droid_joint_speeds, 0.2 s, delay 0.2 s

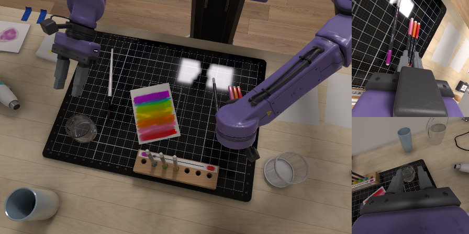R joints 161 40 13 127 -122 -46 -60, 579 -291 933, 84 -12 -53, -14 -99 0, 39. L joints 109 17 57 67 -4 -125 -72, 507 139 829, -49 11 -86, -33 89 31, 15. Torso joints 601. Base. Camera 791 46 1499, -33 -10 -94, -24 97 -2

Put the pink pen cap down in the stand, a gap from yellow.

[-0.01, -0.01, 0.01, -0.01, 0.01, 0.00, 0.00, 0.58, -0.01, 0.00, 0.00, -0.01, 0.00, -0.01, -0.01, 0.84, 0.000, 0.000, 0.000, 0.00]
